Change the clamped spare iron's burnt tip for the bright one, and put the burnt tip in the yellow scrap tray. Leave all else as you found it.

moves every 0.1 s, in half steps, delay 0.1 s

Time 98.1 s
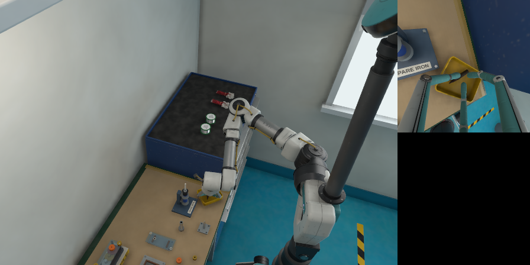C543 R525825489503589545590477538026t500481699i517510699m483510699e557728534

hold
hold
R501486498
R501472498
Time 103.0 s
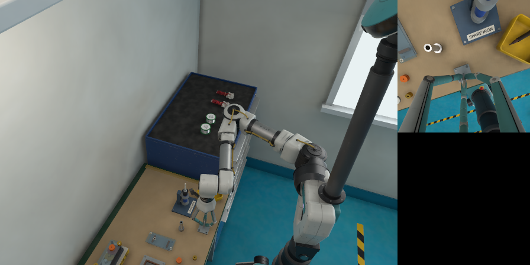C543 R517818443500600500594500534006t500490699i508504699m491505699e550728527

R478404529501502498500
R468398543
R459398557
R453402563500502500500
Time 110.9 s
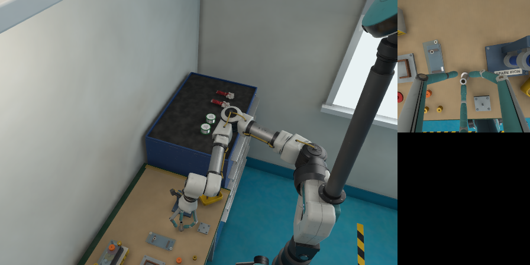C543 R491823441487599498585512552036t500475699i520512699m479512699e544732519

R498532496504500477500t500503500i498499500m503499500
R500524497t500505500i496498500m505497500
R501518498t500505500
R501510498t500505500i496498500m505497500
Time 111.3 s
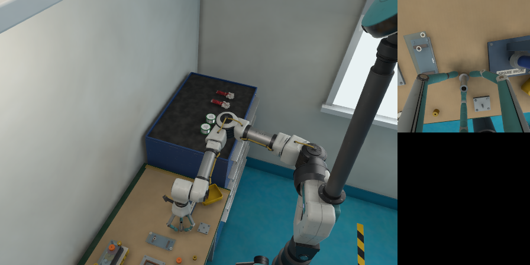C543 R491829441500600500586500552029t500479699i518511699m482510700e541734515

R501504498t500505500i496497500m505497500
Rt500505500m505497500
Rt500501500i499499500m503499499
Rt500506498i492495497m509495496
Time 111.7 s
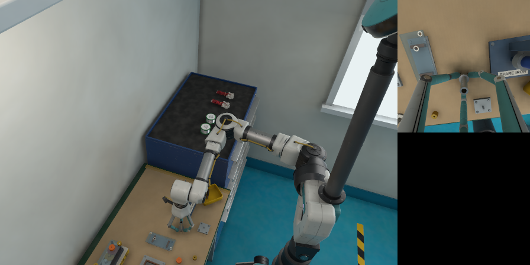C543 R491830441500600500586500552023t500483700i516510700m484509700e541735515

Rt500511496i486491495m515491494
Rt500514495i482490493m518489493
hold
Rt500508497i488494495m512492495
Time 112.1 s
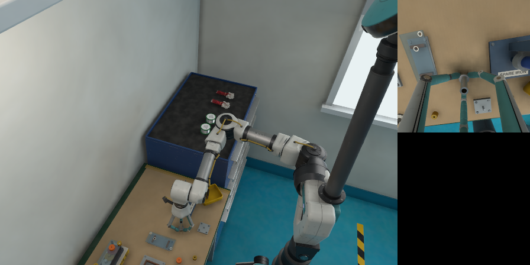C543 R491830441500600500586500552021t500484699i515509699m486509699e541735515

Ri488493496
hold
R501496498i489494496m512493496
R501486498
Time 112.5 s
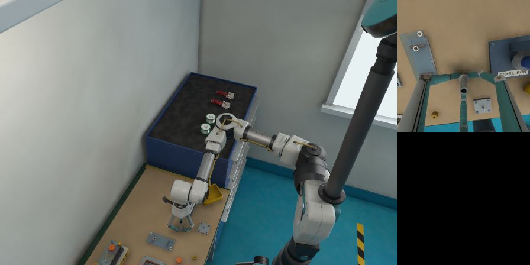C543 R491830441500600500586500552021t500483699i515509699m485508699e541735515

R501470498
R501442498e502466504
R503416503e506450511
R502390510500498500500e511438515
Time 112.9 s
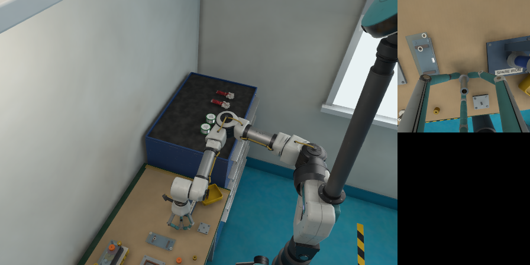C543 R491822441500600500586500552021t500483699i515509699m485508699e541730516

R504374520501496498500e517436520
R505366531501494498500t500510497i487493495m514492495e525436527
R508368539501494498500t500512497i485492495m516491494e532436533
R509372550500494500500t500513496i483490493m518490493e536440534
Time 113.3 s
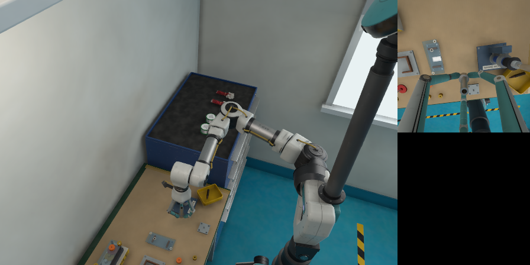C543 R491800446500600500584500554021t500483699i515509699m485508699e545719520

R509376560500494500500e541444535
R508382570501494498500e546452542
R510392580501494498500
R512410584
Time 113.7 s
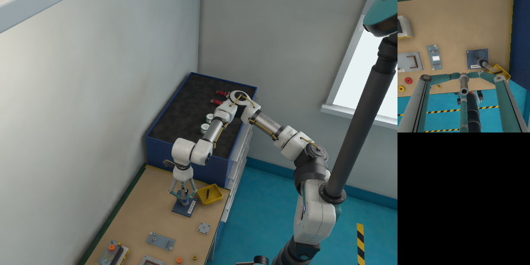C543 R493780458500600500582500557021t500484699i515509699m486508699e553709527

R510426583500496500500e554476544
R511454570
R508482555501498498500
R505508531
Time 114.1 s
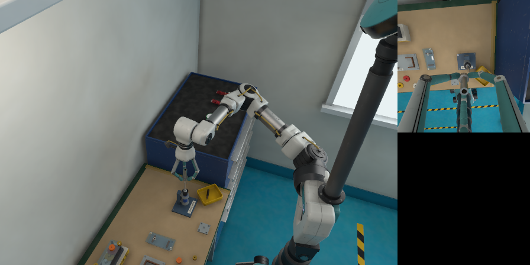C543 R494770471500600500581501559021t500484699i515509699m486508699e561707534

R502518513t500510497i486492495m515491494
R502516501t500508498i488494496m512493496
hold
hold
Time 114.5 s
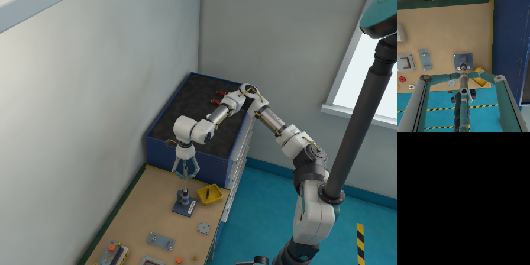C543 R494773474500600500581499559021t500483699i515509699m485508699e562708535

hold
R504510495
R502524494
R503546497
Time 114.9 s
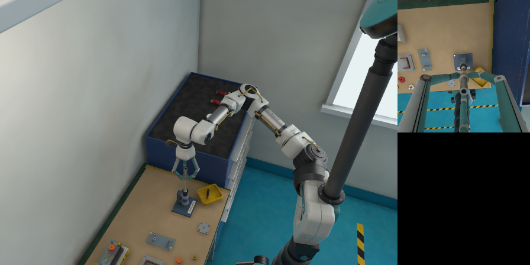C543 R495775473500600500581499559021t500483699i515509699m485508700e561709535

R500562497499500502500
R501570498e502532510
R503570497
R503558497
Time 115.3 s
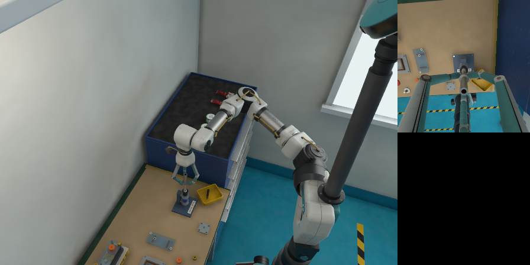C543 R494787473500600500581500559021t500483699i515509699m485508700e561714536

R503550497
R501540498
R503534497
R503526497
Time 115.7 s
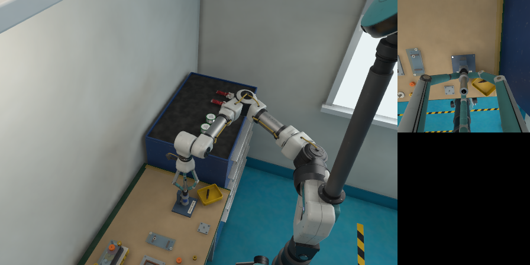C543 R494795473500600500581500559021t500483699i515509699m485508700e561718536

R503518497
hold
R503502497
Rt500509497i488493496m514493495
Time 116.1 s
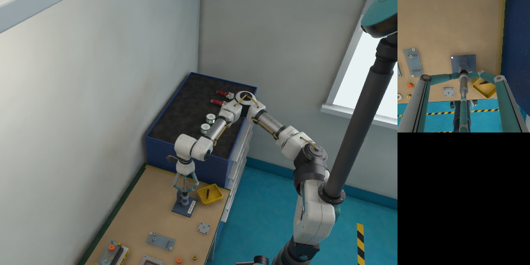C543 R494797473500600500581500559021t500483699i515509699m485508699e561720537

hold
Rt500510497i487492495m515492495
R501500498500508500500t500512496i484491494m517491494
R501500498500544500500
R503500497500588500500e501492498
R503500497500620500500m516490494
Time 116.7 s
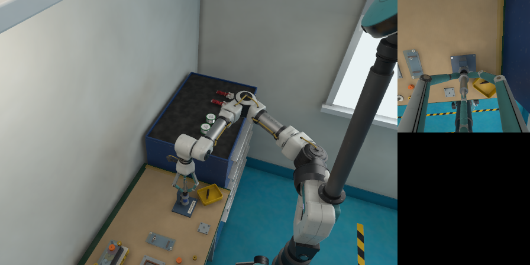C543 R494797473500600500588500547021t500484699i515509699m486509699e561719537

R503500497501632498500
R503500497501634498500t500509497i486494495m513491495e500494500
R501500498501632498500t500508498i488495496m511493496
R501500498500634500500t500510497i486494495m512492495
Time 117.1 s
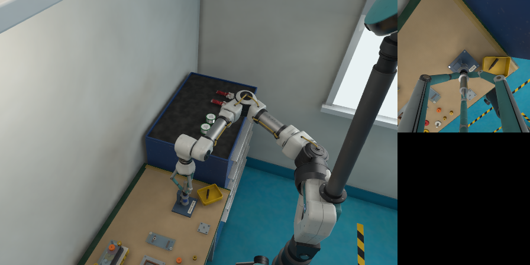C543 R494798473500600500596500472021t500483699i515508699m486508699e561718536

R503500497500634500500t500511497i485494495m514491495e503498503
R503500497500634500500t500512496i484493494m515491494
R503500497501634498500e500490497
R503500497501634498500
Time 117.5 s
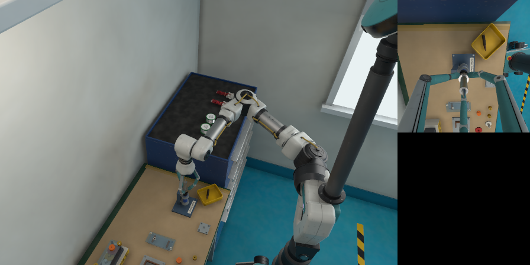C543 R494798473500600500547500412021t500483699i515508699m486508699e561717536

R503500497500634500500t500511497m515491494
R503500497500634500500e503496503
R503500497500634500500
R503500497501634498500
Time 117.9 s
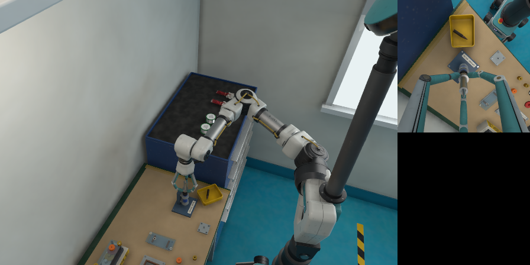C543 R494798473500600500469500405021t500483699i515508698m486508699e561715536

R503498497500634500500e501490498
R503500497500634500500
R503500497500634500500
R503500497500632500500t500510497i487495496m513492495e501490498
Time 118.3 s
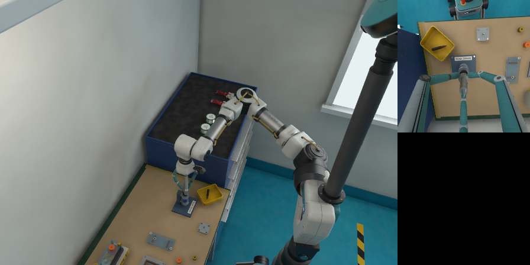C543 R494798473500600500410500457021t500483699i514509698m485508699e561714536

R503498497500632500500t500511497i486494495m515491494
R503498497500634500500i485493495m516490494
R503500497500634500500e502492501
R500500497500634500500m516490494
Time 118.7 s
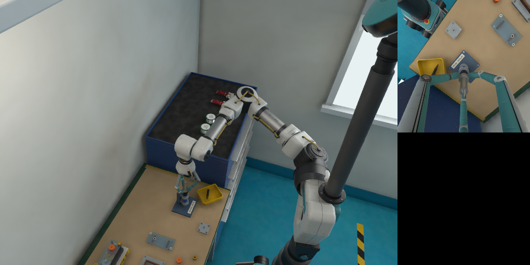C543 R495798473500600500406500534021t500484699i514509699m485508699e561712535

R501498496500634500500
R501498498500634500500e504492501
R501498498500634500500
R503498497500634500500
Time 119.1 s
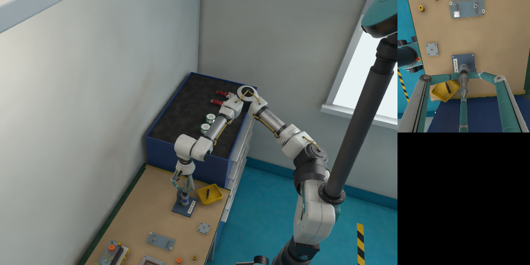C543 R494798473500600500460500591021t500483699i514509699m485508699e561710535

R503500497500626500500t500509497i487493495m513492495
R501500498500590500500t500507498i490495496m511493496e503492500
Rt500508498i488494496m512492496
Rt500510497i486493495m514491495
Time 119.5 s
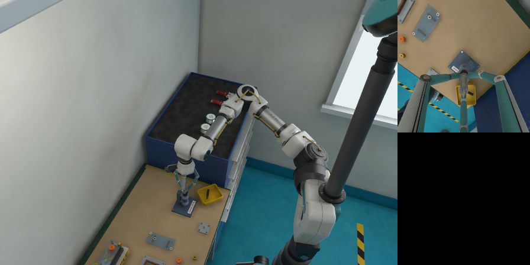C543 R494798473500600499525501597021t500483699i515509699m485508699e561708534

Rt500511497i484492495m515490495
hold
Rt500508498i488494496m511493496
Rt500503499i496498499m504498499
R501500496502498501500t500499500i501500500m499500500
R501500496502496501500t500499500i501501500m499501500
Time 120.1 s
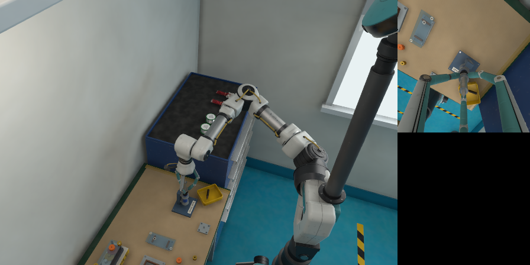C543 R494798473500600499528501596022t500483699i515509699m485509699e561708534

R501500498500488500500t500498500i502501500m498501500
R501500498500450500500t500497500i502501500m498501500
R501498498500408500500
R501498498500378500500t500498500m498501500e500510503
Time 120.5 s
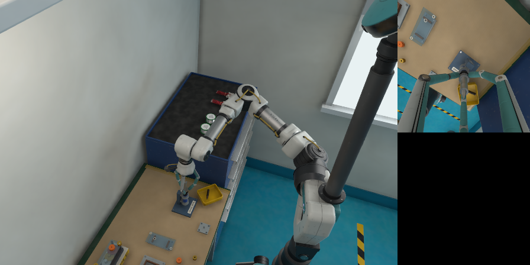C543 R494798473500600500512500599028t500480699i518510699m483510699e561709535

R503498497500366500500m498501500
R500496497500364500500t500499500i501501500
R501496496500364500500e500512506
R501498498500364500500t500499500
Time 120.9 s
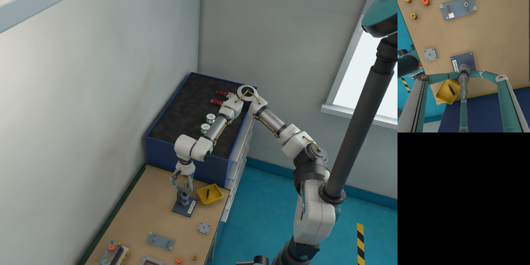C543 R494798473500600500438500578031t500478699i519511699m481511700e561711535

R501498498500364500500
R501498498500362500500e500512503
R501498498500362500500
R501498498500364500500
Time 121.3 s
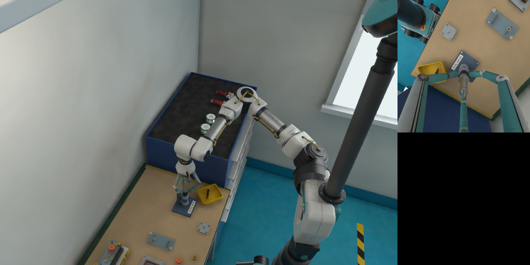C543 R494798473500600500400500508032t500477699i519512699m481511700e561713535

R503500497500364500500e500510503
R501498498500364500500
R501496498500362500500
R503496497500362500500
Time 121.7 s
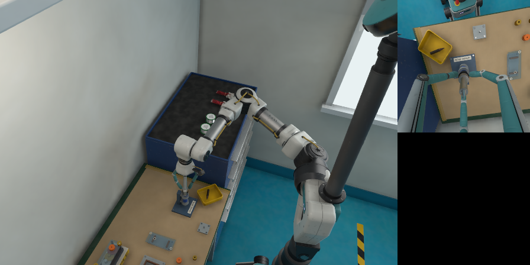C543 R494798473500600500426500432032t500477699i519512699m481511700e561715536

R503498497500364500500e502512504
R501498496500364500500
R501498498500364500500e500504500
R503498497500362500500
